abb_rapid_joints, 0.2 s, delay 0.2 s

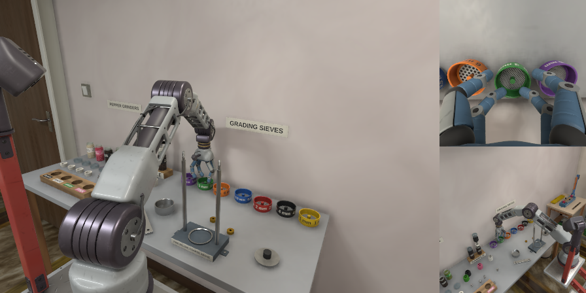R joints -16 52 71 0 57 -74, 943 192 67, 0 0 -100, 0 100 0, 65, tips 18 -41 147, 18 41 146, -18 19 147, -18 -20 146. Torso joints 430. Base. Camera 6 -414 599, 83 46 -32, 49 -87 3
MoveAbsJ [-15.9,52.1,70.7,0.2,57.1,-74.5], vmax, fine, tool0;
g_MoveTo 65.4;
Set_thumb [18.4,-40.8,146.6];
Set_index [18.4,40.6,146.4];
Set_middle [-18.4,19.4,146.9];
Set_ring [-18.4,-19.9,146.3];
Set_torso [429.7];
Set_base [0.0,0.0,0.0];

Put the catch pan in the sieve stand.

MoveAbsJ [-17.7,44.9,85.0,0.7,50.2,-56.1], vmax, fine, tool0;
g_MoveTo 76.8;
Set_thumb [18.4,-47.7,146.6];
Set_index [18.4,47.4,146.7];
Set_middle [-18.4,47.1,146.3];
Set_ring [-18.4,-48.1,146.7];
Set_base [0.0,0.2,0.0];
